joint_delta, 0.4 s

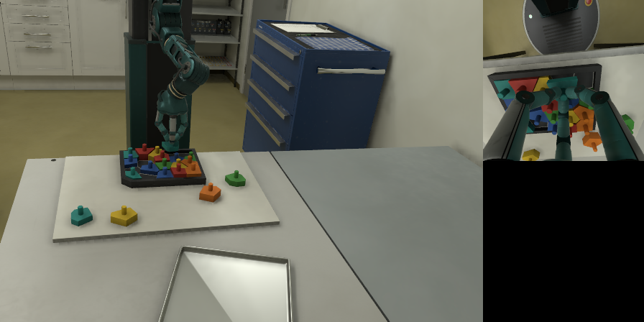R joints -7 -18 97 -26 -109 -43, 208 -30 88, 0 0 -100, 66 75 0, 8, tips 0 -13 151, 11 6 151, -10 6 151. Torso joints 826. Base. Camera 1451 -353 691, -81 37 -46, 37 92 10

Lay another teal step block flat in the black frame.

R519516459515512517492t500507497i490491493m510492494
